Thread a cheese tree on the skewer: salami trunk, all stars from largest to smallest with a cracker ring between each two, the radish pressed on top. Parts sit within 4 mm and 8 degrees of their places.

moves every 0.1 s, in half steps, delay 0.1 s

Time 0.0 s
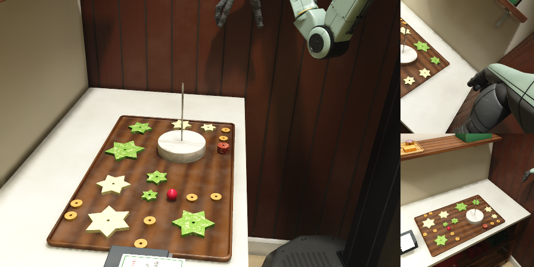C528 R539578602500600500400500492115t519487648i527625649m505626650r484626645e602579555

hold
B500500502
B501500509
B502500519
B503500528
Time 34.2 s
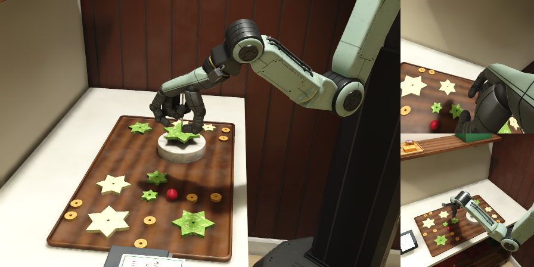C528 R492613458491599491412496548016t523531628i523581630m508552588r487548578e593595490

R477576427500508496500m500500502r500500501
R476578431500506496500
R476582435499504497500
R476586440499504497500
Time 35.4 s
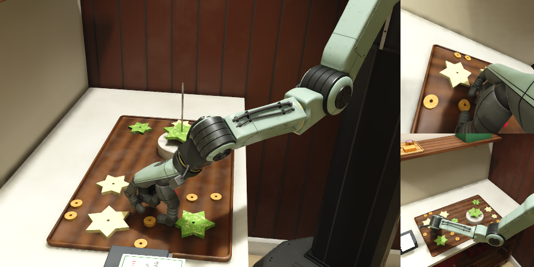C528 R482649430495600493416500554020t522529628i523584630m508552590r487548579e580586475

hold
R498510504
R497520507
R496522505
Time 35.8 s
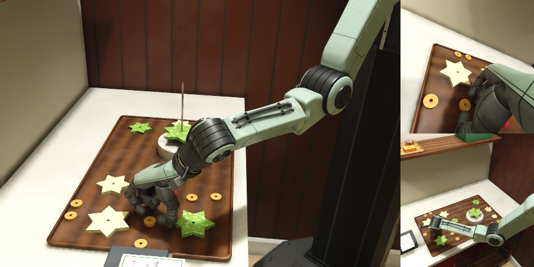C528 R481651431495600493416500554020t522529628i523584630m508552590r487548579e580586475

R497518501
R500510500
hold
Ri500500501
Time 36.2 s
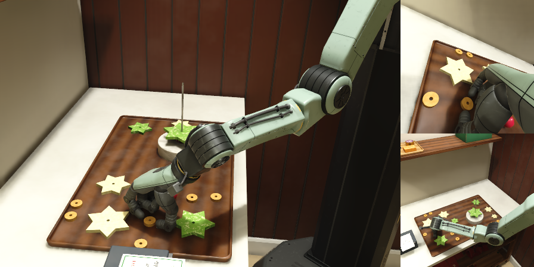C528 R481654431495600493416500554020t522529628i523584630m508552590r487548579e579586475

hold
Rt500501501i500499501
R501504498t500505500i500496500
R501506498i500495500
hold
Ri500496500
Ri500496501
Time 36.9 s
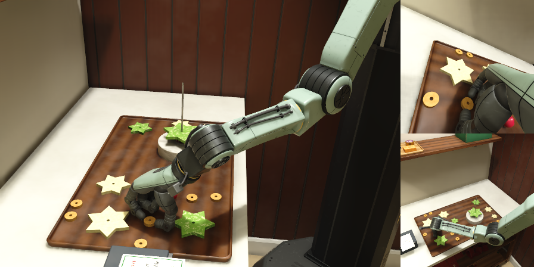C528 R481654431495600493416500554014t522532628i523580630m508552590r487548579e579586475

Rt500502501i500496501
Rt500503501i500496501
Rt500504500i501495500
Rt500499500i500499500
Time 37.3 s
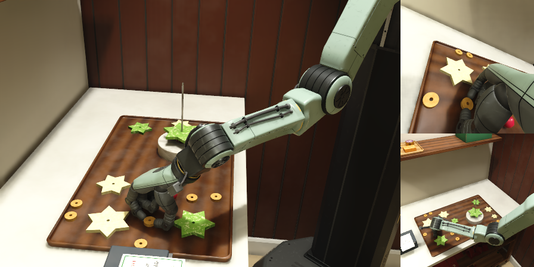C528 R481653431495600492416500554011t522534629i523577631m508552590r487548579e579586475

R502506501t500500499i500499499m500500498r500500499
R502494501m500500497r500500497
R501478503t500501500i500499500m500500497
R502456512500494500500m500500498r500500498
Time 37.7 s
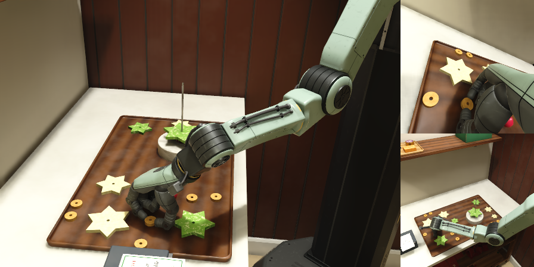C528 R481653431495600493416500554011t522534628i524576630m508552587r487548578e579586475

R504440526500488500500m500500498r500500499
R506430546500486500500i500498500
R507428564500484500500r500501499
R509432574500482500500t500501499
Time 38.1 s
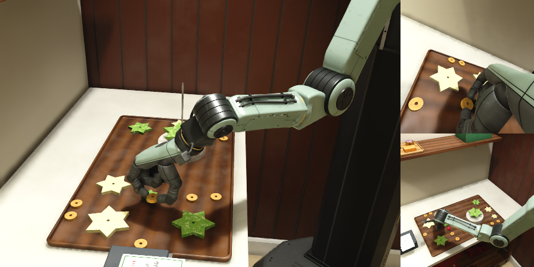C528 R482639438496600492411500546010t522535629i523576631m508553585r487549576e583589480

R512438579500482500500
R513440582500482500500
R514442584500482500500
R514444584500482500500
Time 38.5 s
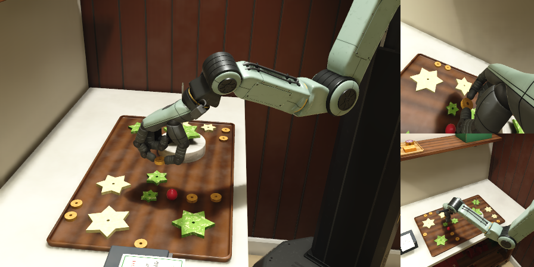C528 R485625456496600491406500533009t522535628i523576631m508552585r487549575e590594490

R516444583498480499500
R516444583500480500500
R514442583500480500500
R515442581501480498500
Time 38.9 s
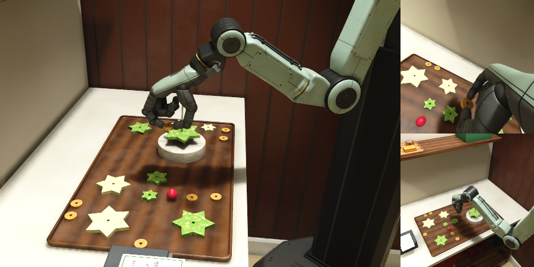C528 R488613474497599490402499519009t522535628i523575631m508552585r487549575e594596498

R515442581503480499500
R512446584503482499500
R510450587501484498500
R510458592501484498500
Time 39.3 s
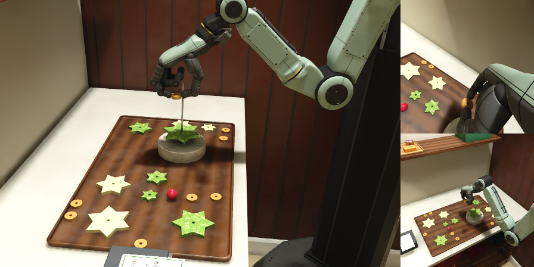C528 R492599495499599490400499503009t522535628i523575631m508552585r487549575e591595505

R510470594503486499500
R509486585503488499500
R507496569503490499500
R505500544
